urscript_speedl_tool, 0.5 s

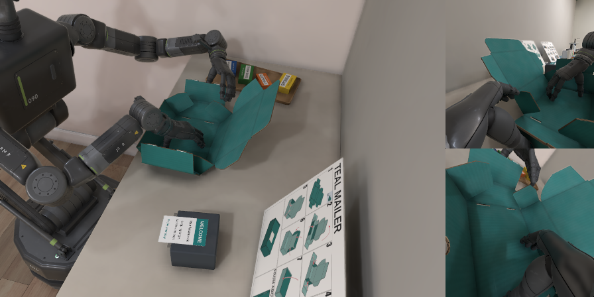R -99 859 851, 2 100 1, 85 -3 52, 96, tips 15 -13 122, 21 106 124, 4 106 125, -13 107 122, -28 104 102. L -1 801 1063, -29 71 -64, -61 38 70, 96, tips 14 13 122, 21 -106 124, 4 -107 126, -12 -107 122, -28 -104 102. Base. Camera 1674, 3 71 70, 100 -4 0

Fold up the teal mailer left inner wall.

speedl(in_tool([0.000, 0.000, 0.000, 0.00, 0.00, 0.00]), a=5) # right
rq_move(0) # right
set_thumb([0.000, 0.005, 0.001]) # right
set_index([0.000, 0.000, 0.000]) # right
set_middle([0.000, 0.000, 0.000]) # right
set_ring([0.000, 0.000, 0.000]) # right
set_little([0.000, 0.000, 0.000]) # right
speedl(in_tool([0.096, -0.082, 0.001, 0.11, -0.23, -0.05]), a=5) # left
rq_move(0) # left
set_thumb([0.002, -0.002, 0.000]) # left
set_index([0.000, 0.000, 0.000]) # left
set_middle([0.000, 0.000, 0.000]) # left
set_ring([0.000, 0.000, 0.000]) # left
set_little([0.000, 0.000, 0.000]) # left
set_base([0.000, 0.000, 0.000])
